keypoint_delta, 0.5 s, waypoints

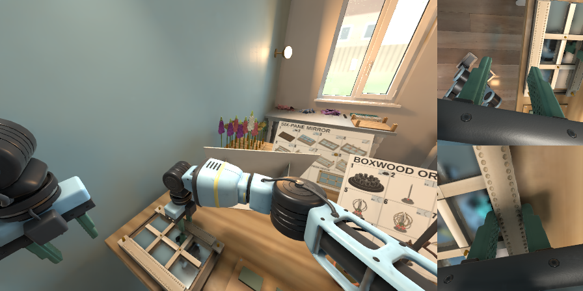R -118 484 363, -1 100 1, 52 0 86, 29. L -273 291 178, -2 99 12, 65 -8 76, 44. Base. Head -14 26. Camera 517, 0 44 90, 100 0 0

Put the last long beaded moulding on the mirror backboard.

R500507501492499488508499513 L500500500500500500500500500 B500500500
